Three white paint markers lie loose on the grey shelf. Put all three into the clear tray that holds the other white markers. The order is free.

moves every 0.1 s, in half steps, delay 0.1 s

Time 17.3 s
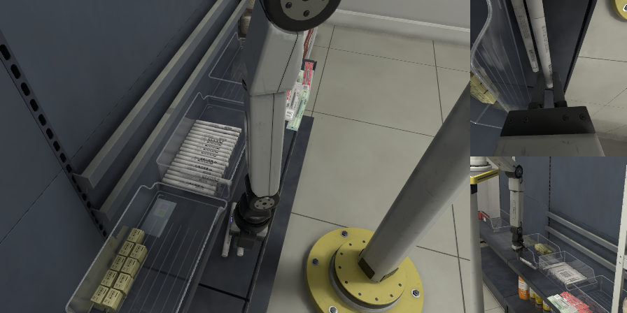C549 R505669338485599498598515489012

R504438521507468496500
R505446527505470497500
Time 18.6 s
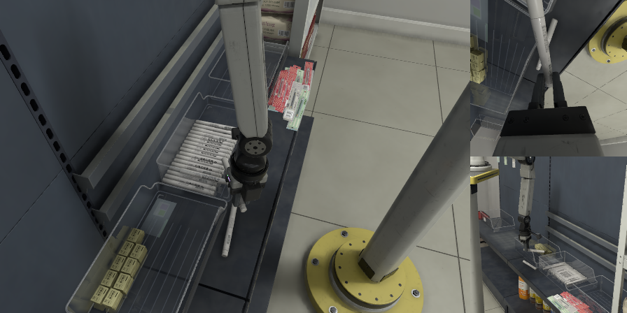C549 R504652355490599501593509535012

R483498563506466499500
R485500563505466497500
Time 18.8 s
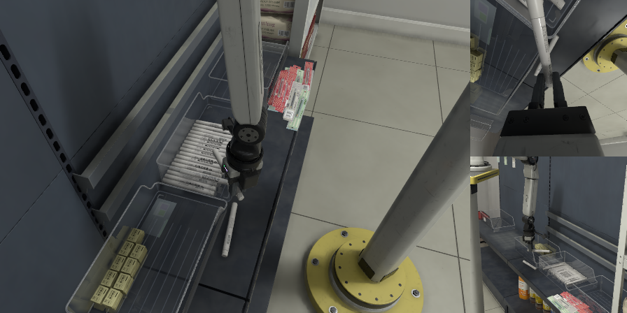C549 R502652361490600502588508547012

R485500563505464497500
R485500563505464497500
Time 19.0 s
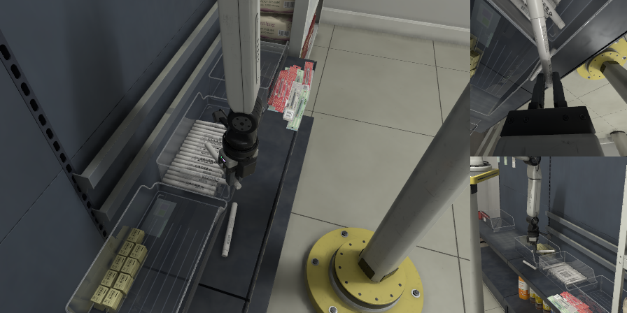C549 R500652368491600502581506558012

R483502563506466499500
R484508562505466497500
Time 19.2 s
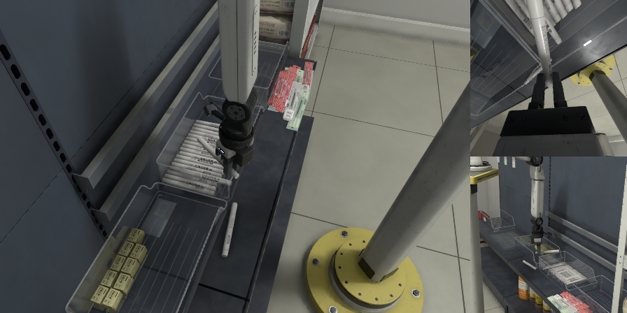C549 R499652375492600503573504568012

R486514561503464498500
R488526557503464498500
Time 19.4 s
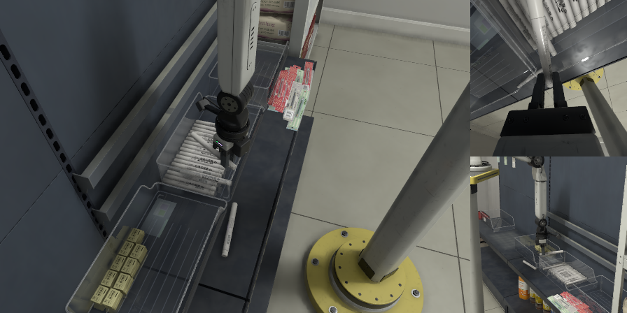C549 R497653380492600503566503575012

R490538549503464498500
R496550535503466498500
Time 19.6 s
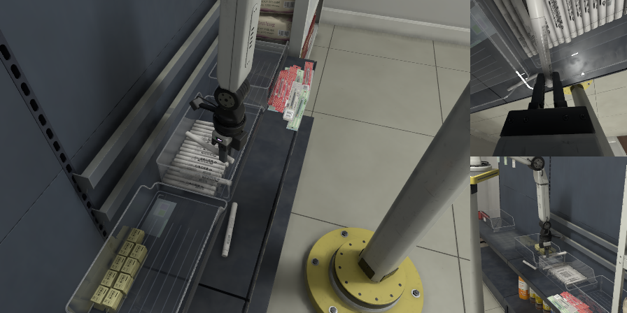C549 R496656388493600503553501585012

R498556523503466498500
R502560511502474499500
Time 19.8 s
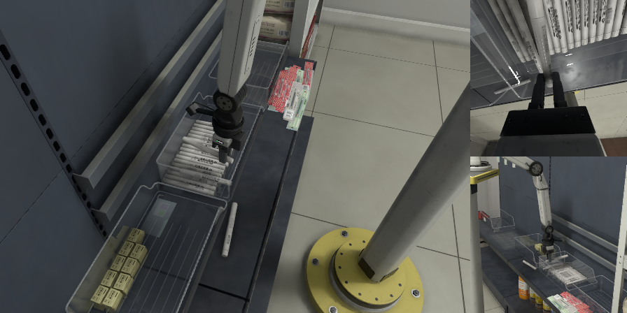C549 R495662391493600504542499591012

R503556501502482499500
R504548495
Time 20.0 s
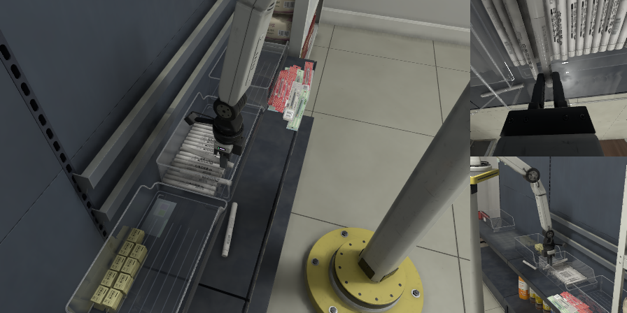C549 R495669392494600503533499594012

R503538493
R501522494
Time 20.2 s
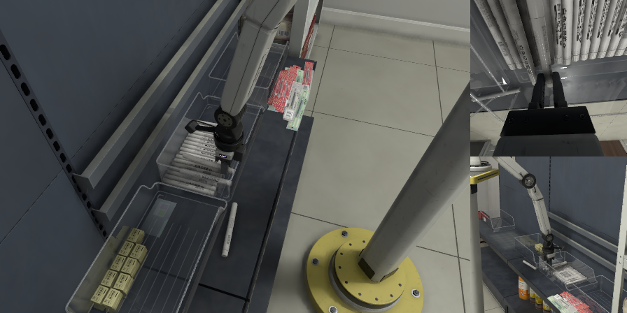C549 R496672391494600504531498595012

hold
hold
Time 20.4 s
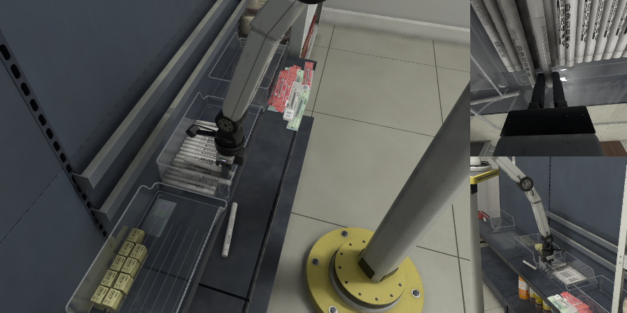C549 R496675391494600504531498595012

hold
R501500502498500501510
R501500502498500501508
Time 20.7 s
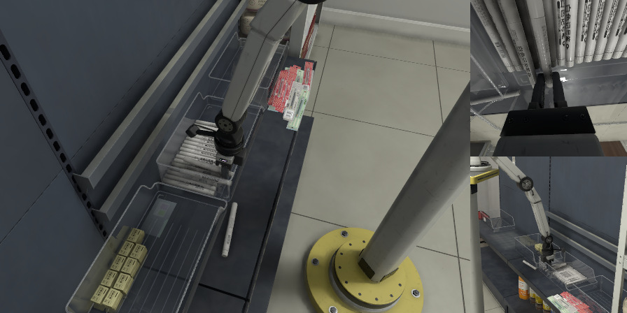C549 R496675391494600504531498595012

R500500500500500500500
hold
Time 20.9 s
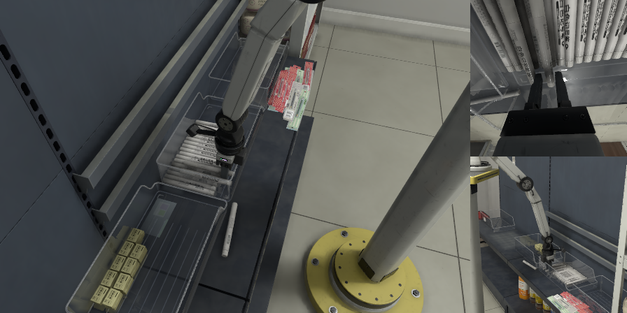C549 R496675391493600503531499595020

R500488500500502500500
R500468500500508500500
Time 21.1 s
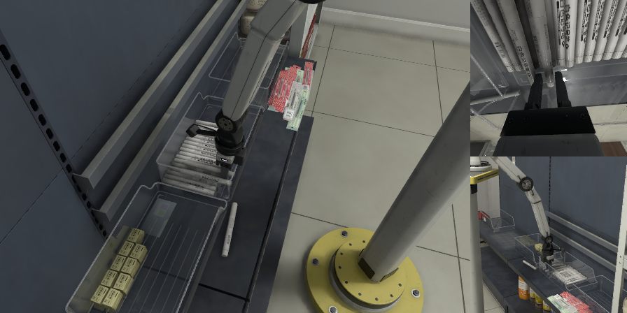C549 R496675391493600503531499595020

R500450500499514503500
R501440497500524504500
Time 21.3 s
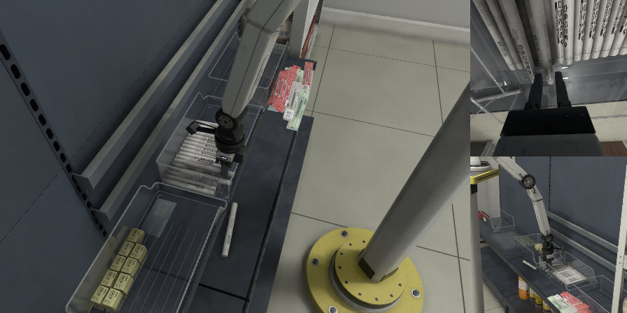C549 R496673391493600503532499595020

R502438492499534506504
R501442478497538507500
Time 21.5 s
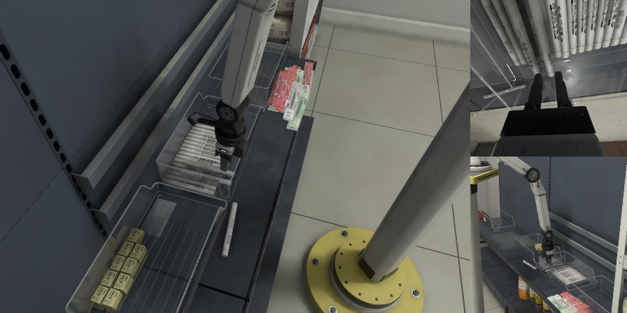C549 R496667391492600504539499592020

R505450466497538507500
R506464454497536507500
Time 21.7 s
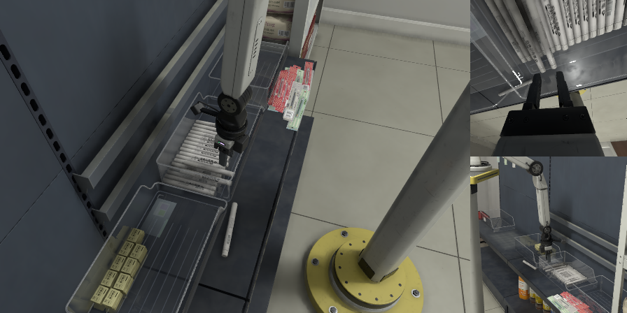C549 R496659389490599505554501584024

R507480444494536506500
R508494438494536506500
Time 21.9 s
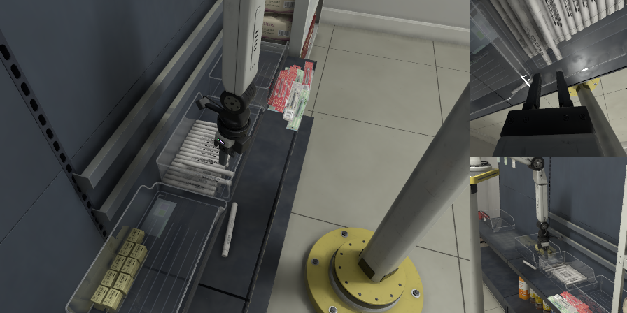C549 R497655384488599505565504576024

R509504435494536506500
R509510435493536507500
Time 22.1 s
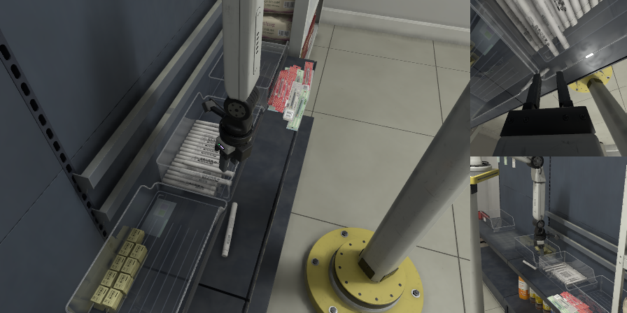C549 R498654377487599505574507567024

R509510435491536508500
R509510435491536508500
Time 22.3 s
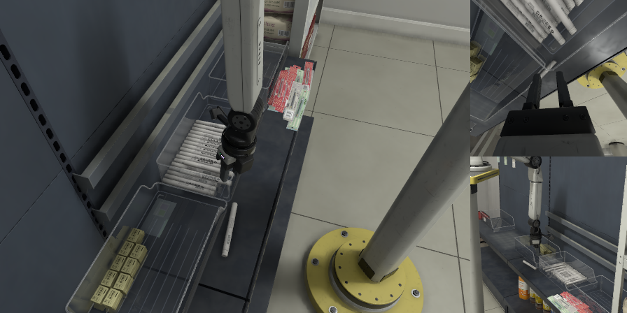C549 R498655370485599505582510556024

R507510436490536506500
R507510436490536506500
